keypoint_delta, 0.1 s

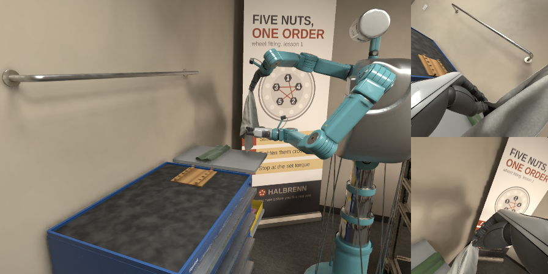R 247 104 1464, -39 89 24, 19 -18 97, 0, tips 14 44 125, 22 50 126, 7 52 127. L 228 315 1407, -50 5 86, 86 1 50, 0, tips 16 -40 125, 23 -52 126, 4 -46 124. Base. Camera 1439, 0 24 97, 100 1 0

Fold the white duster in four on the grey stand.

R505502507496500489491500489t505529487i496480490m498488493 L484497488529502512527502516t503470487i496522490m501506497 B500500500
